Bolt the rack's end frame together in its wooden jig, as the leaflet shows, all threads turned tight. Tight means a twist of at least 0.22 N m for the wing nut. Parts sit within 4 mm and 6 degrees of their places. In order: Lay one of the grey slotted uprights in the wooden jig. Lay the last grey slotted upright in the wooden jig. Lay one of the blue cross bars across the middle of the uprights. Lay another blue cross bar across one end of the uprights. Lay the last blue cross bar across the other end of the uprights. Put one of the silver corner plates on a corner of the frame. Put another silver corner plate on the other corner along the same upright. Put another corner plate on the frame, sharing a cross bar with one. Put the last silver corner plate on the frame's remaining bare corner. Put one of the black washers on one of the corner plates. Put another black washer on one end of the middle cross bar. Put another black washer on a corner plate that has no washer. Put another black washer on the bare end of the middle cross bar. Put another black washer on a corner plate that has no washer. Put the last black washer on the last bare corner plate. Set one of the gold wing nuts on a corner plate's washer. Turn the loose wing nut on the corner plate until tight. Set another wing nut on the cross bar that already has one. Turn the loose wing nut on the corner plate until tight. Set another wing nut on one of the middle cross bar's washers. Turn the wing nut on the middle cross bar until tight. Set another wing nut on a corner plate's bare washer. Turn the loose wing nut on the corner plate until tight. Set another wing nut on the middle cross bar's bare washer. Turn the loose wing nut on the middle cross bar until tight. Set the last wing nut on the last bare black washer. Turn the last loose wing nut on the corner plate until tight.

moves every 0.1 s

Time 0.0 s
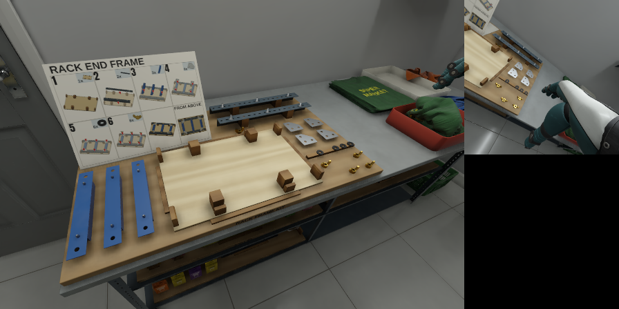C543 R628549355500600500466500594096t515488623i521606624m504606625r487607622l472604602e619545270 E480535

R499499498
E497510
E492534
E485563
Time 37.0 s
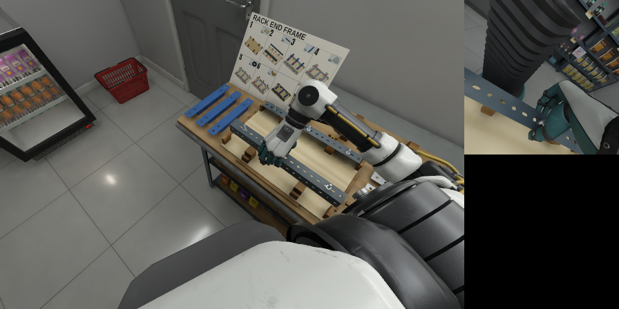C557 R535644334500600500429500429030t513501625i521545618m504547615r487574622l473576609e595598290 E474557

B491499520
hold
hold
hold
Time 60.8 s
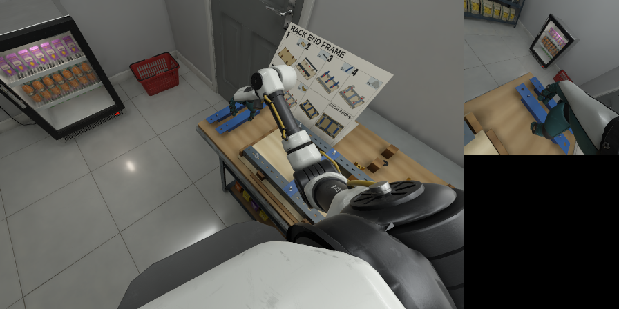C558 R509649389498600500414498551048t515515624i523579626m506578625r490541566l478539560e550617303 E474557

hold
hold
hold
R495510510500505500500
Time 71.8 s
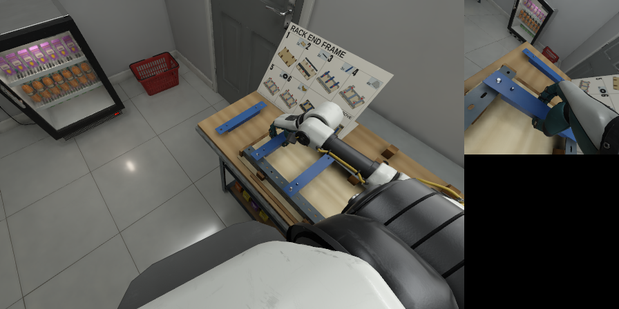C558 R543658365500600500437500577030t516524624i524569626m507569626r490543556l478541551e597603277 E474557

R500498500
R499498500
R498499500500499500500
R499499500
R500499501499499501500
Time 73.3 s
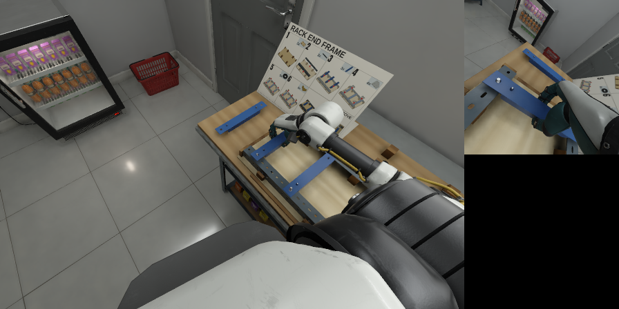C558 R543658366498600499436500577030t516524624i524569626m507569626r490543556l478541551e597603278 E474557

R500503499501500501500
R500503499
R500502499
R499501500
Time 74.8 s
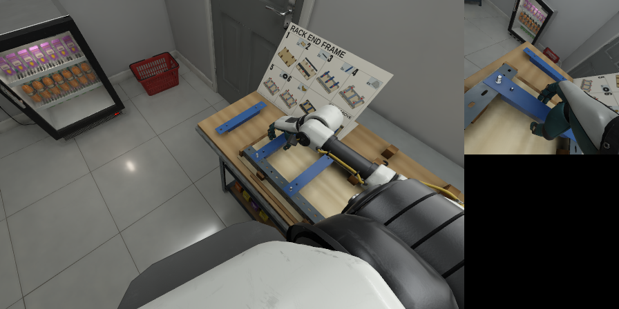C558 R543660365497600500437499577049t515514624i524579625m507578625r490541558l478540553e596604277 E474557

R499499500t500501500r500498504
Rt500501500r500498503l500500502
Rr500499503
hold
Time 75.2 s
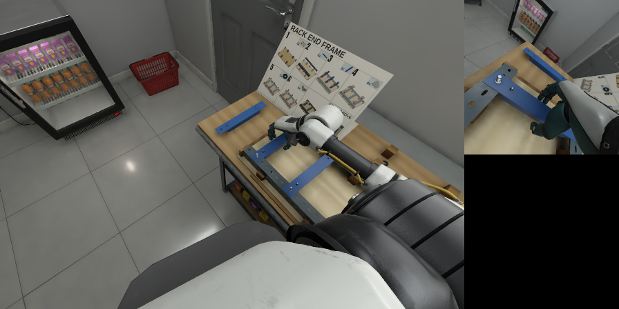C558 R543660365497600499437499577049t515515624i524579626m506579626r490539564l478539557e596604277 E474557

Rr500500502l501500502
R499498500r500501502
R499489500
R499478500l500500501
R496470503
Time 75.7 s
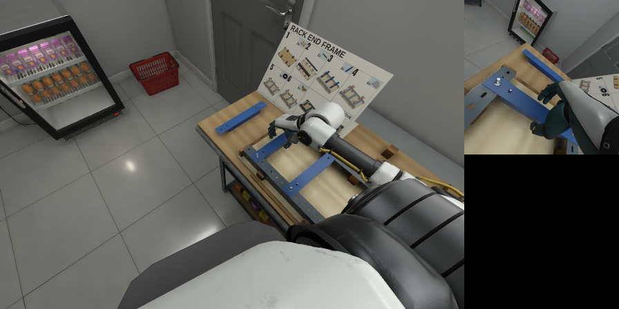C558 R543657366497600500437499577049t515515624i524579626m506579626r490540566l479539559e599601278 E474557

R492471508
R483479519500501500500
R473490529
R464497537500501499500
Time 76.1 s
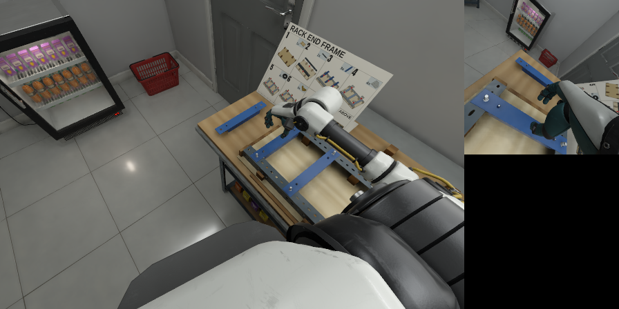C558 R537649372497600500437498578049t515515624i524579626m506579626r490540566l478539559e591606284 E474557

R458499544
R453501549
R451508551
R454515548501501498500
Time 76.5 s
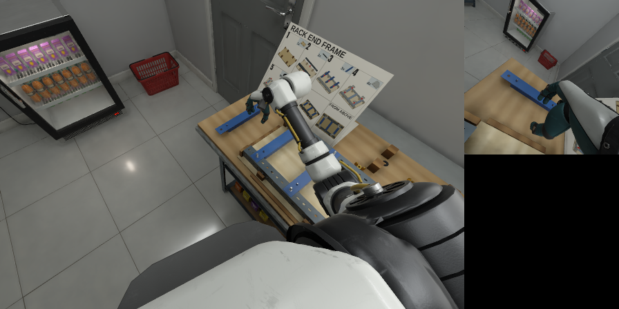C558 R521650390498600499437499578049t515515624i524579626m506579626r490540566l478539559e558618298 E474557

R464522537
R476522524
R490514510
hold
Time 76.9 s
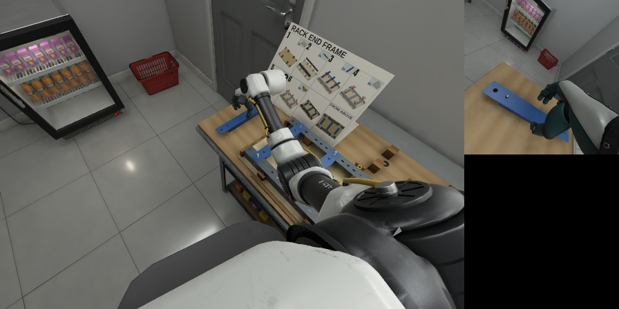C558 R510658401499600499438500578049t515515624i524579626m506579626r490540566l478539559e541616306 E474557

R502499499
hold
hold
R499504499
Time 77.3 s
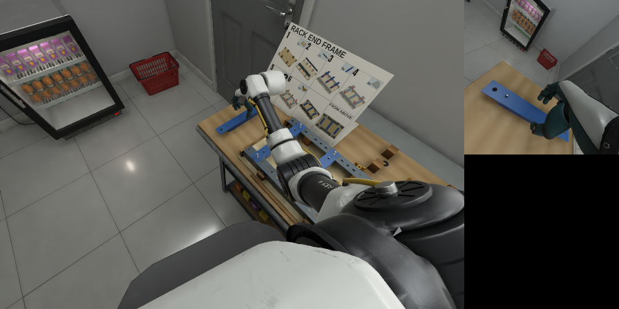C558 R510658402499600500438500579049t515515624i524579626m506579626r490540566l478539559e540616306 E474557

R499512499
R500517499
R500517499
R500514498
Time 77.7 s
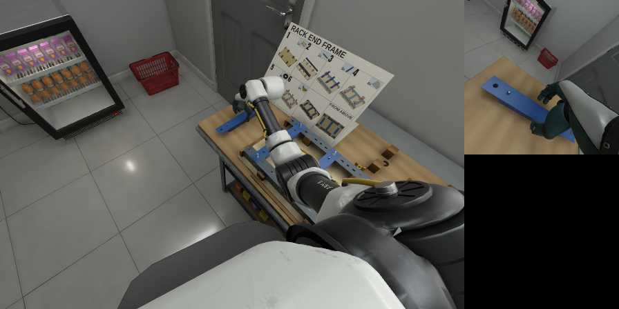C558 R510664402500600500438500579049t515515624i524579626m506579626r490540566l478539559e539616305 E474557

R499512498
R499507498
hold
R500499499
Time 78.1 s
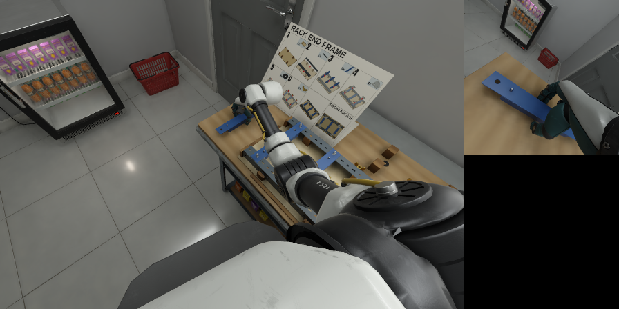C558 R510668402499600500438500579048t515515624i524579626m506578626r490540566l478539559e539616305 E474557

hold
hold
Rt500508500i500491500m500491500
Rt500512500i500488500m500488500
Rt500511500i500487500m500487500
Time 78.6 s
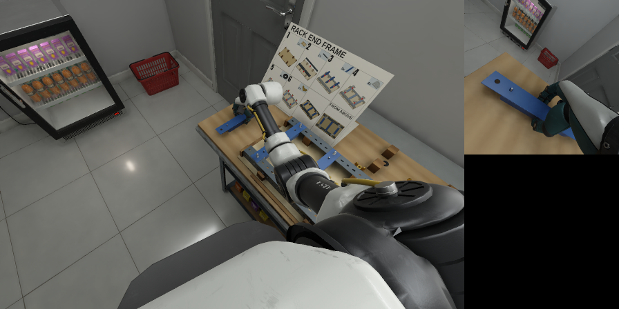C558 R510668402499600500438499579033t515522625i524570626m506570626r490540566l478539559e539616305 E474557

Rt500507500i499494500m500498500
Rt500508498i499495498m500496498
Rt502522493i498490496m499490495r500500497l501500498
Rt503534487i498483494m499483493
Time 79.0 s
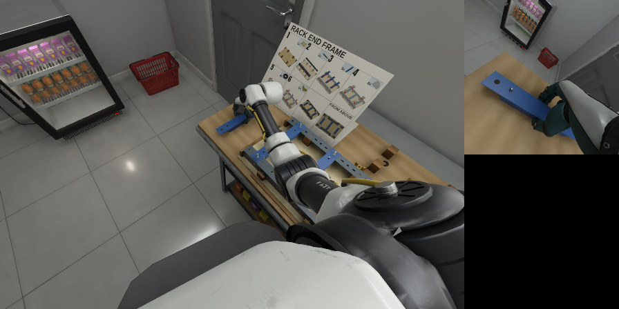C558 R510668402500600500438500579031t515523624i524569625m506569625r490540564l479539558e539616305 E474557

Rt504534487r500500497l501500497
Rt504535487i498482494m500483493r500500497
Rl501500498
Rt503534487r500500497l500500498
Rl500500498
Rr500501497l500500498
R499498499
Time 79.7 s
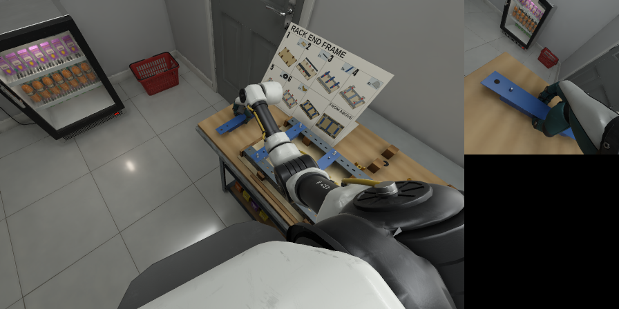C558 R510668402500600500438500579030t515524624i524568625m507569625r490540559l479540554e539616305 E474557

R499492499r500501498l500501498
R499482499
R500467500
R500454499t504534487i497482495r500501499l500501499
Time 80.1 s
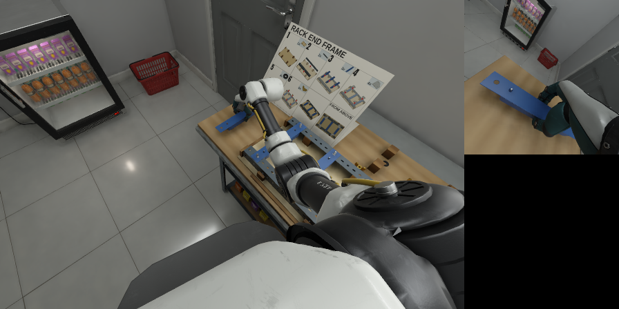C558 R510663402499600500438500579030t515524624i525568625m507569625r490541557l478540552e540616305 E474557

R500452499
R500459499
R502474494499498500500r499501499l500501500
R506486488500494500500
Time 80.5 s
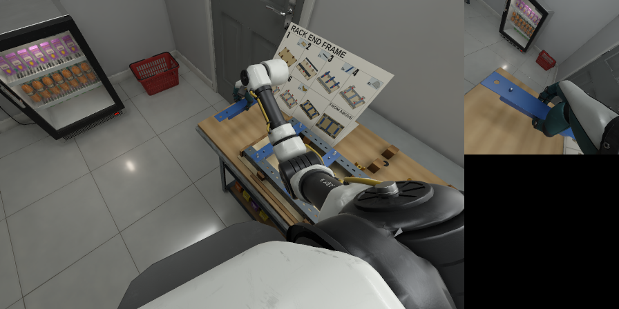C558 R510648402499600500438499578030t515524624i524569626m507569625r490542556l478542551e542615307 E474557

R514496473500488499500
R522498459501481499500
R527498448501476499500
R529498445502474499500
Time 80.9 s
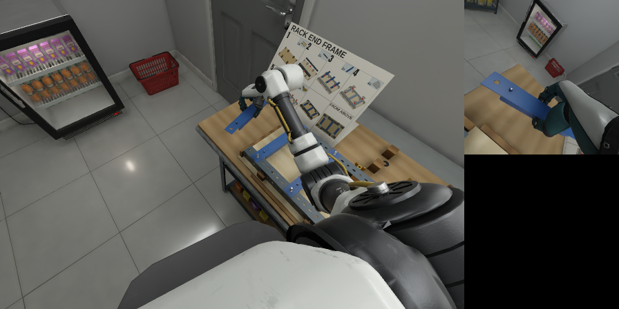C558 R518648388501600502422500562030t515524624i524569626m507569625r490542556l478542551e558617299 E474557

R523497452501477499500
R516498465500483500500
R508498480500490500500
hold
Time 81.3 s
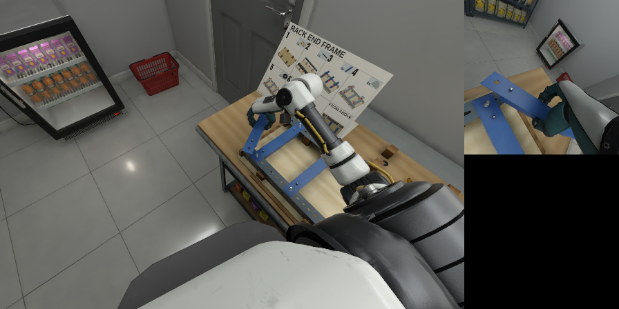C558 R525647374501600504409500542030t515524624i524569626m507569625r490542556l478542551e576613292 E474557

R499498498
R499498500499500500500
hold
hold
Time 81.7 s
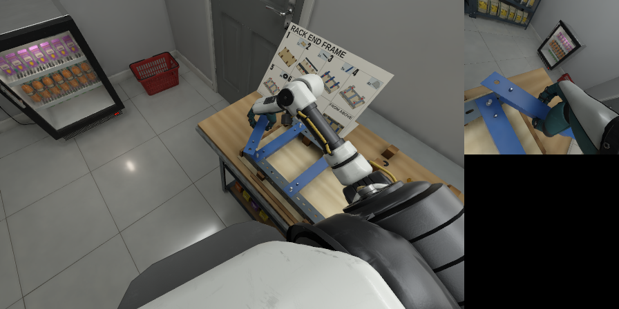C558 R525648373501600503409500541030t515524624i524569626m507569625r490542556l478542551e577613292 E474557

hold
hold
B497500495
B490501483
B480502468
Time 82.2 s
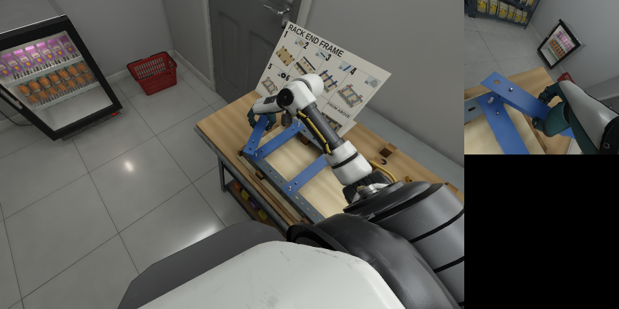C558 R525648373501600502409500541030t515524624i524569626m507569625r490542556l478542551e578613290 E474557

B471504453
B464505441
B458506432
B455507428
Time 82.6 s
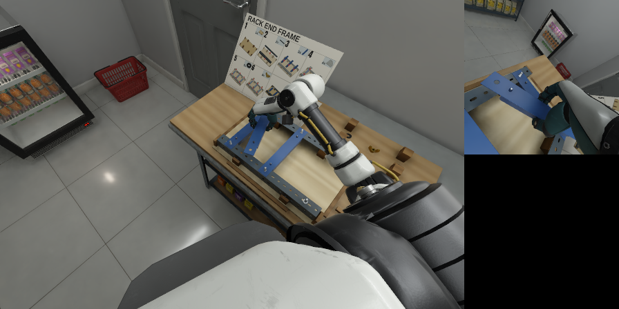C558 R526647372501600503409500541030t515524624i524569626m507569625r490542556l478542551e580612286 E474557

B454508424
B456507426
B459506432
B464505441
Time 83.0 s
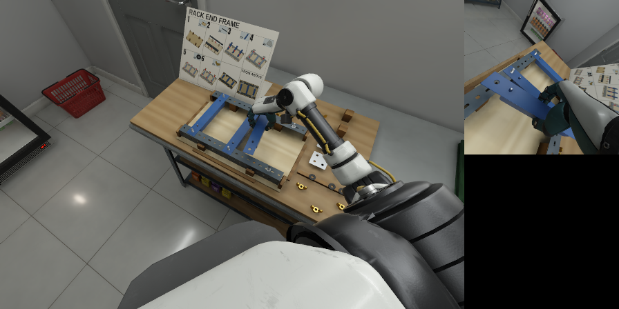C558 R525647374501600503409500541030t515524624i524569626m507569625r490542556l478542551e576613292 E474557

B472504453
B480503468
B490501484
hold
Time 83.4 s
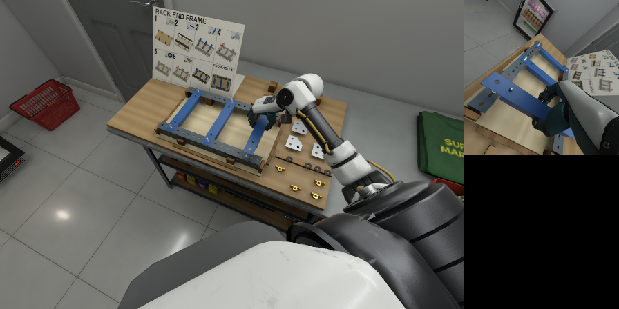C557 R525647374501600503409499541030t515524624i524569626m507569625r490542556l478542551e576613293 E474557

hold
R499499501
hold
hold
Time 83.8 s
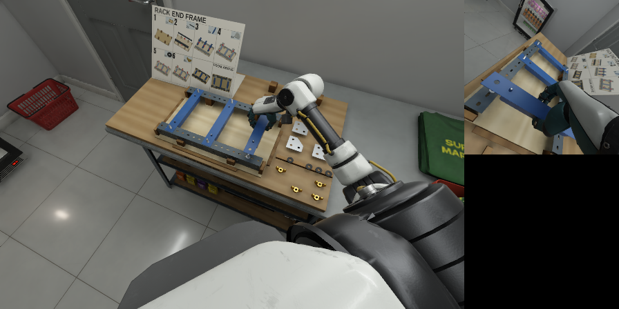C558 R525648373501600503409500541030t515524624i524569626m507569625r490542556l478542551e577613291 E474557

hold
hold
hold
R499505501500501501500
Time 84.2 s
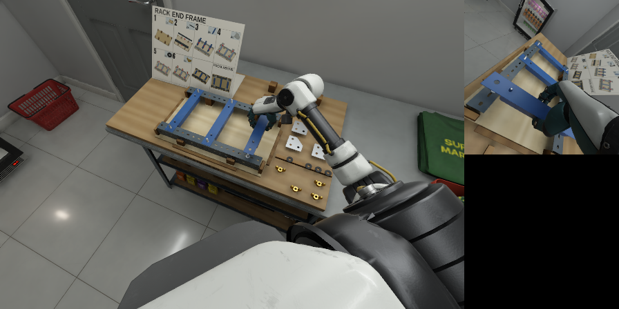C558 R525648373501600503409500541030t515524624i524569626m507569625r490542556l478542551e577613292 E474557

R499512501500501503500
R499516500
R499513500
R498507499
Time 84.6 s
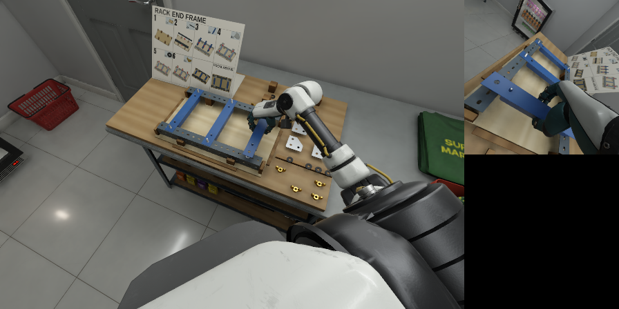C558 R525653374498600503409497542030t515524624i524569626m507569625r490542556l478542551e576614290 E474557

hold
hold
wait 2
R500497499
hold
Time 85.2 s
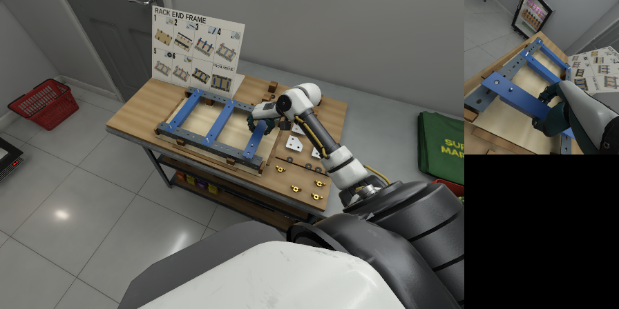C558 R525654374498600503409497542030t515524624i524569626m507569625r490542556l478542551e575615290 E474557

R500497500
hold
hold
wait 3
R500499499
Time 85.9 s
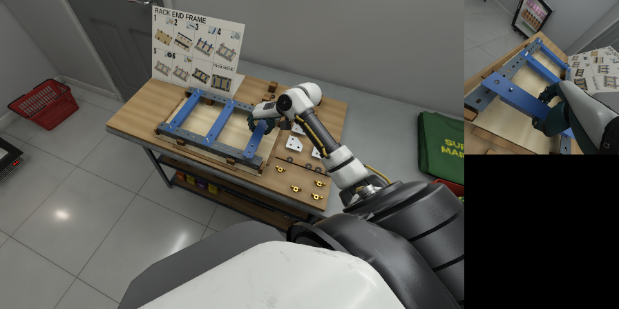C558 R525654374498600503409497542030t515524624i524569626m507569625r490542556l478542551e575615290 E474557

R499500498
R499500498500501499500
R498500498t505534487m498483494r500501500
R498500499500501500500
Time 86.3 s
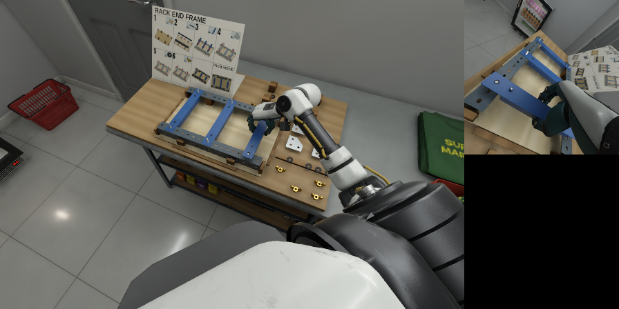C558 R525655374499600503410498543030t516524624i524569626m506569625r490543556l478542551e575615290 E474557

R498501499
hold
R499501499
R500501500500499499500
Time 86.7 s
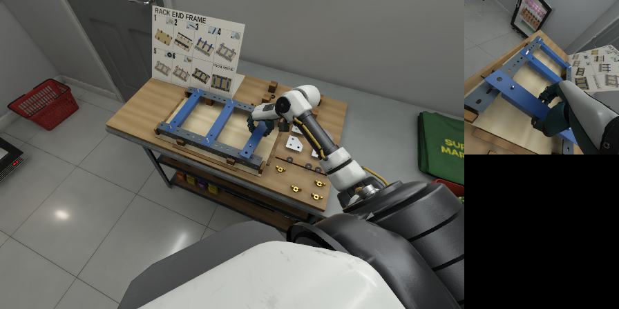C558 R525656374499600503410498543030t517524624i524569626m505568625r490543556l478542551e574616290 E474557

R499501500
R499500500500499500500t502535487i498481494m500485494
R499498499500500500500
R500498499
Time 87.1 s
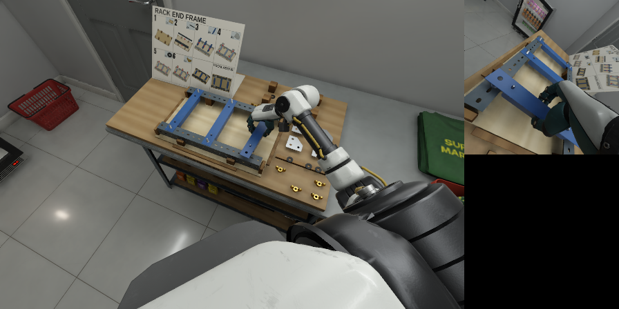C558 R525657374499600502409498542030t517524624i524569626m505568625r490543556l478542551e574616290 E474557

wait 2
Rt501535487
hold
R500498499501499500500
R500496499501498500500
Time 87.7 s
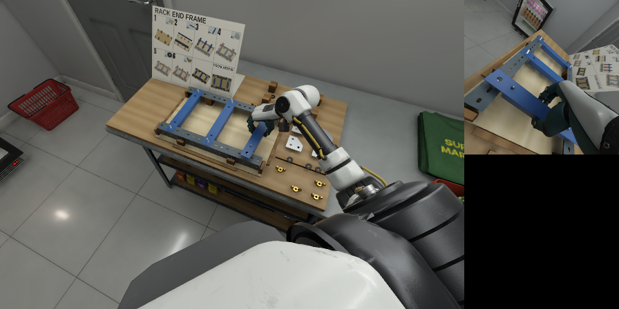C558 R525657374499600502409498542030t517524624i524569626m505568625r490543556l478542551e574616290 E474557

R499494499502496499500
R499492499503495499500
R499491499503495499500
R499493499502496500500
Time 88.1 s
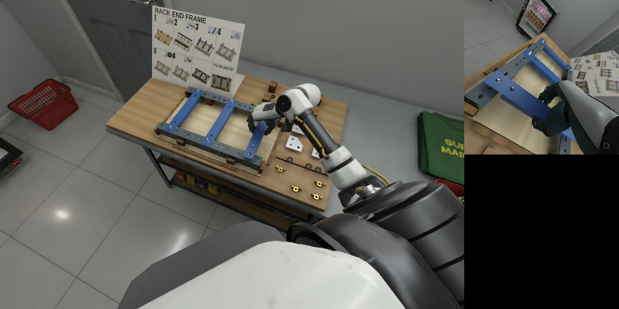C558 R525655374500600506407498537030t516524624i524569626m505569626r490543556l478542551e575615290 E474557

R498495499501498500500
R499497499t501534487m500484494
hold
hold
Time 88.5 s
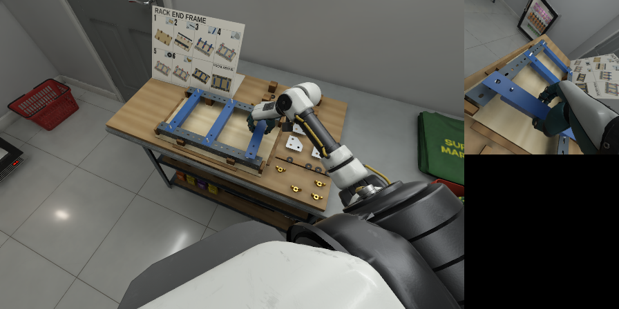C558 R525654374500600507406498535030t514524624i524569626m506569626r490543556l478542551e575615290 E474557

R499498499500501501500
R499499498501504502500
R500500498501505503500
R500501498501504502500
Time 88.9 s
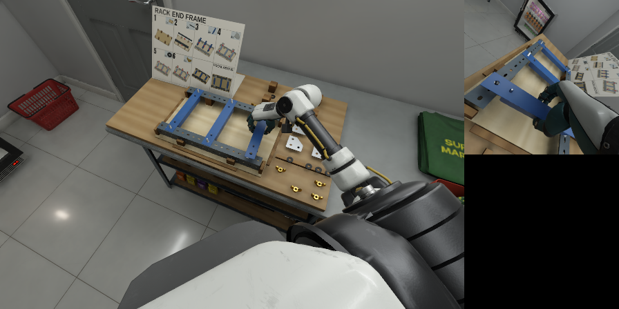C558 R525654374498600507408496538030t513524624i524568626m506569626r490543556l478542551e577615289 E474557

R499501499
R497501499500501501500
R498501499500501500500t504534487m500482493
R499500499
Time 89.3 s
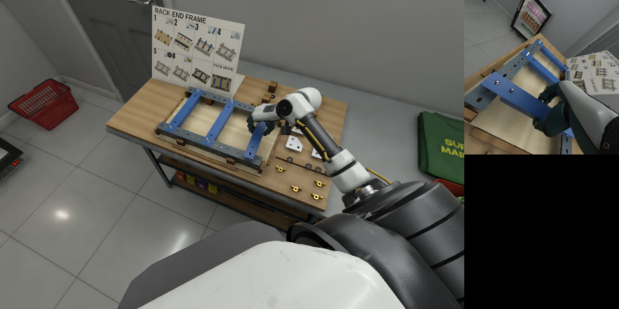C558 R524656374497600507409494541030t514524624i524568626m506569626r490543556l478542551e577615288 E474557

R500501499
R499501499500499500500
R499501499
R499498499500500500500
